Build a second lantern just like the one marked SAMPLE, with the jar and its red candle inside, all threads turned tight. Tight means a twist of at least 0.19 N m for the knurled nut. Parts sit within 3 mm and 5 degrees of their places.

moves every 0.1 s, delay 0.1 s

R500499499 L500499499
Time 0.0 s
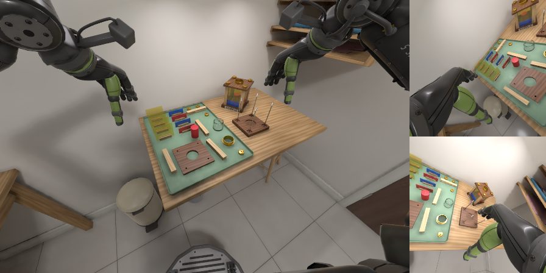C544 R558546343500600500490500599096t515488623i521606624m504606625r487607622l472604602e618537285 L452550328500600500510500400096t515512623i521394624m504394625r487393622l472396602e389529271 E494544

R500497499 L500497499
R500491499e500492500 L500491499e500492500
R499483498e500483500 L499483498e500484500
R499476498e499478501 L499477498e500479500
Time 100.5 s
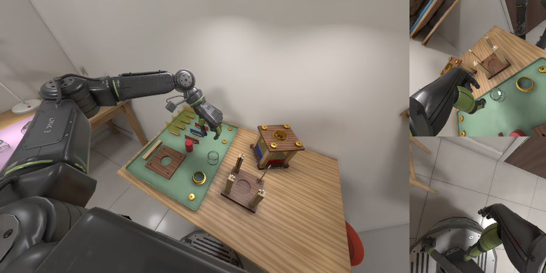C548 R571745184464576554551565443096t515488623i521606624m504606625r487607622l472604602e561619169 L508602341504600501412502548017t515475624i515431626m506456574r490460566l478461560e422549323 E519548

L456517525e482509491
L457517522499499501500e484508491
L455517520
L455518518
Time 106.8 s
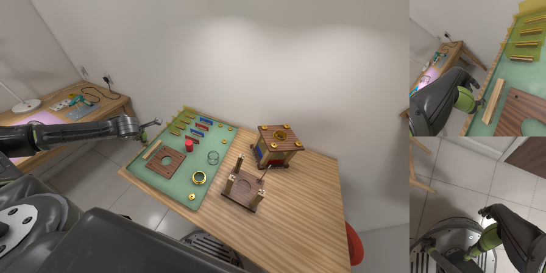C548 R572746184464576554551565443096t515488623i521606624m504606625r487607622l472604602e562619170 L433628353501600501545500411017t515475624i515431626m506456574r490460566l478461560e385556288 E519548

L501501487499481500500
L501500487499481500500
L501500487499482501500
L501500487500482501500
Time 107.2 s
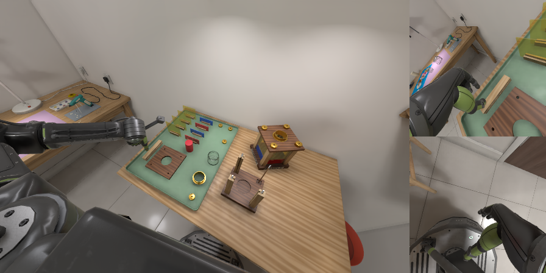C548 R572746184464576554551565443096t515488623i521606624m504606625r487607622l472604602e561619170 L433628348500600500569500427017t515475624i515431626m506456574r490460566l478461560e387556292 E519548

L501500486500481500500
L501500487499482500500
L501500489499486500500
L501500493500490501500
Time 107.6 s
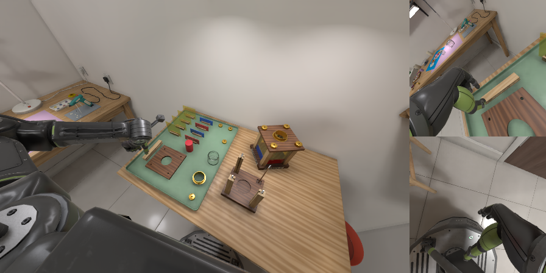C548 R572746184464576554551565443096t515488623i521606624m504606625r487607622l472604602e561619170 L433628342500600500586500448017t515475624i515431626m506456574r490460566l478461560e390557296 E519548

L501500496500495501500
hold
hold
hold
L501499504500504500500
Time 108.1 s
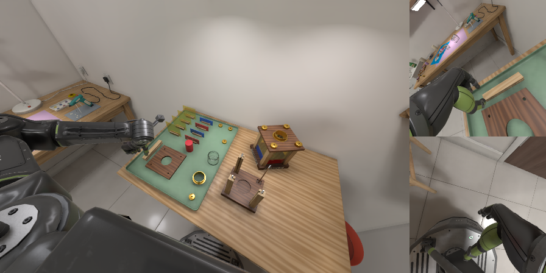C548 R572746184464576554551565443096t515488623i521606624m504606625r487607622l472604602e561619170 L433629340500600501589501454017t515475624i515431626m506456574r490460566l478461560e391558297 E519548

L501499508500508500500
L501499511500513500500
L501499514500517500500
L501498515500518500500
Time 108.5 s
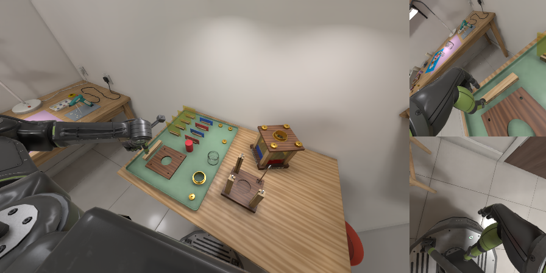C548 R571746184464576554551565443096t515488623i521606624m504606625r487607622l472604602e561619170 L433628343500600500581500441017t515475624i515431626m506456574r490460566l478461560e390558296 E519548

L501498515500518500500
L501499514500519500500
L501499514500519499500
L501499514500518499500
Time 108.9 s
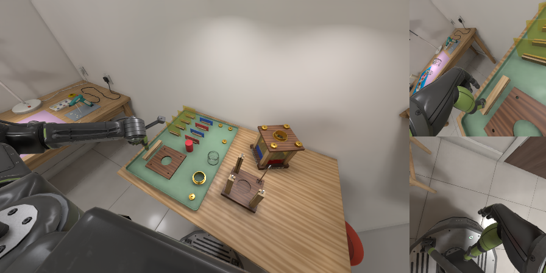C548 R572746184464576554551565443096t515488623i521606624m504606625r487607622l472604602e561619170 L433628350500600500561500421017t515475624i515431626m506456574r490460566l478461560e387557292 E519548

L502498514500518500500
L501498513501518500500
L502499513501519500500
L502499512500519500500
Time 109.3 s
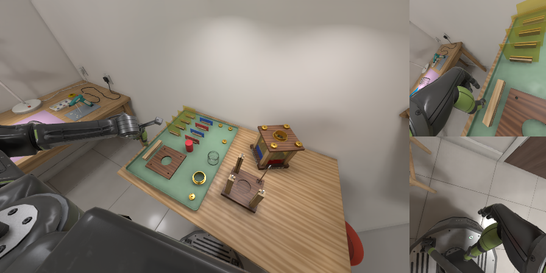C548 R572746184464576554551565443096t515488623i521606624m504606625r487607622l472604602e561619170 L434628356500600500537500407017t515475624i515431626m506456574r490460566l478461560e385556289 E519548

L502499512500518500500
L503498511500518500500
L503499510500519499500
L503499510500518499500
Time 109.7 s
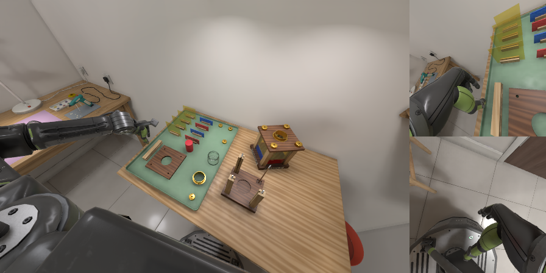C548 R572746184464576554551565443096t515488623i521606624m504606625r487607622l472604602e562619170 L434627360500600500509500400017t515475624i515431626m506456574r490460566l478461560e384556286 E519548

L503499510500518500500
L503499509501519500500
L503499508501519500500
L504499507500518500500
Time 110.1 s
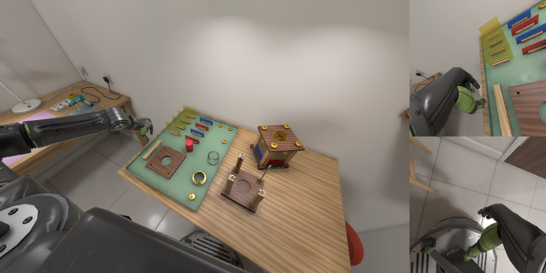C548 R572746184464576554551565443096t515488623i521606624m504606625r487607622l472604602e562619170 L435628364500600500481500402017t515475624i515431626m506456574r490460566l478461560e383556285 E519548

L504499507500519500500
L504499506500519500500
L504499505500518500500
L504499504500519500500
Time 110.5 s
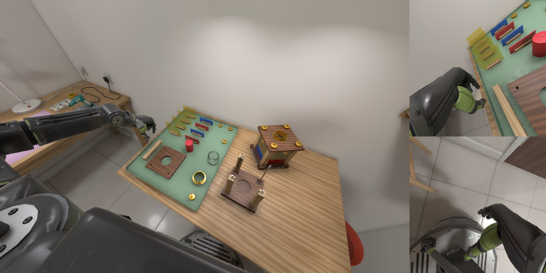C548 R572746184464576554551565443096t515488623i521606624m504606625r487607622l472604602e562619170 L436627367500600500455500411017t515475624i515431626m506456574r490460566l478461560e384556287 E519548

L505499504500519500500
L505500503500519500500e504499509
L505500502500519500500e504499509
L505499501500519500500e504500509
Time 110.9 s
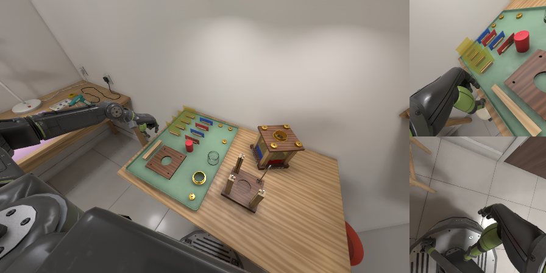C548 R572746184464576554550565443096t515488623i521606624m504606625r487607622l472604602e561619170 L438628368500600500431500427017t515475624i515431626m506456574r490460566l478461560e386556290 E519548

L505500500500519500500e506501509
L505499500500519500500
L505500500500519500500
L505501499500519500500
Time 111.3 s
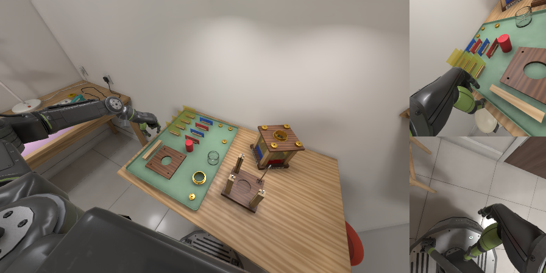C548 R572745184464576554551565443096t515488623i521606624m504606625r487607622l472604602e562619170 L440627368500600500414500450017t515475624i515431626m506456574r490460566l478461560e388556294 E519548

L505500498500518500500
L505500497500518500500
L505499497500519500500
L505500497500519500500
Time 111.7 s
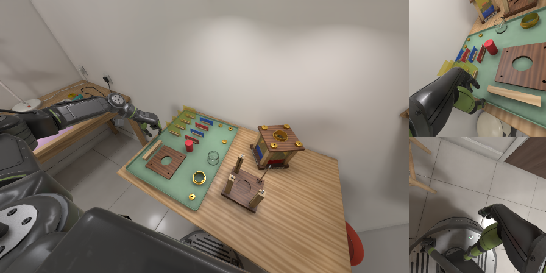C548 R572745184464576554551565443096t515488623i521606624m504606625r487607622l472604602e562619170 L441628367501600500403501476017t515475624i515431626m506456574r490460566l478461560e391557298 E519548

L505500497500518500500
L505500496500519501500
L505500495500519501500e510499512
L505500495500518500500
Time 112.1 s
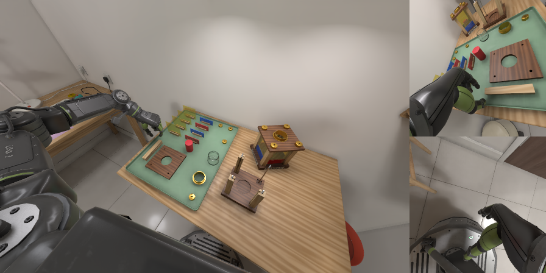C548 R572745184464576554551565443096t515488623i521606624m504606625r487607622l472604602e562619170 L443628366500600500400500504017t515475624i515431626m506456574r490460566l478461560e395559303 E519548

L506500495500518500500
L506500494499519500500
L505500494499518500500
L504500496500514500500
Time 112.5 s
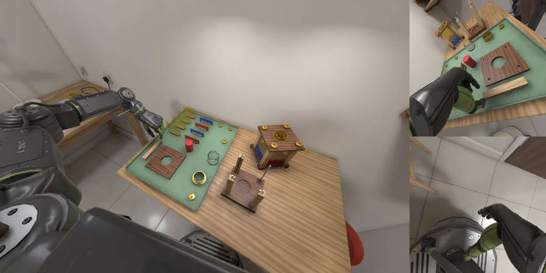C548 R571745184464576554551565443096t515488623i521606624m504606625r487607622l472604602e562619169 L445628363501600500405501532017t515475624i515431626m506456574r490460566l478461560e400559307 E519548

L503500497500510501500
L502499498500505501500
L501499499500502500500
L501499500
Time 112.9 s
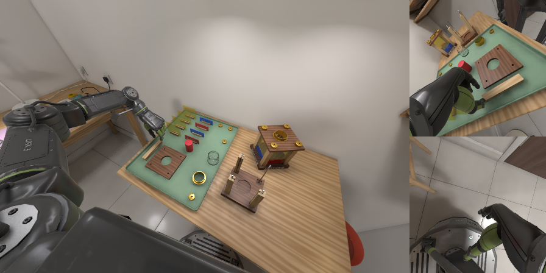C548 R571745184464576554551565443096t515488623i521606624m504606625r487607622l472604602e562619169 L446628362500600500410500544017t515475624i515431626m506456574r490460566l478461560e402560310 E519548

hold
L501499500
hold
L501499500500499500500
L500499501500496500500
L499499502500492500500
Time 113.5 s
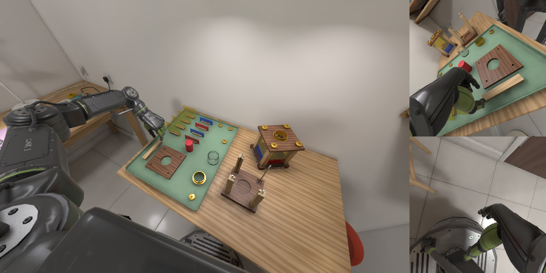C548 R571745184464576554551565443096t515488623i521606624m504606625r487607622l472604602e562619169 L446628362500600500410501543017t515475624i515431626m506456574r490460566l478461560e403560310 E519548

L498499504500487501500
L497498505500483501500
L496498506500481500500
L496498505500481500500e489495490
